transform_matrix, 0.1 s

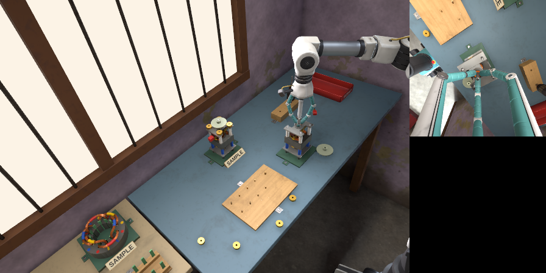R 553 -212 178, 1 1 -100, 49 -87 0, 9, tips 0 -11 199, 9 6 199, -10 6 199. Base. Camera 81 603 1004, 59 -43 -68, -69 -71 -15
matrix: 0.869 0.495 0.011 0.553 0.495 -0.869 0.006 -0.212 0.012 0.000 -1.000 0.178; gripper: 0.009; thumb: 0.000 -0.011 0.199; index: 0.009 0.006 0.199; middle: -0.010 0.006 0.199
base: 0.000 0.000 0.000

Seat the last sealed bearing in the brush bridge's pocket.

matrix: 0.869 0.495 0.004 0.553 0.495 -0.869 0.002 -0.213 0.005 0.000 -1.000 0.163; gripper: 0.010; thumb: 0.000 -0.010 0.200; index: 0.011 0.005 0.201; middle: -0.011 0.006 0.201
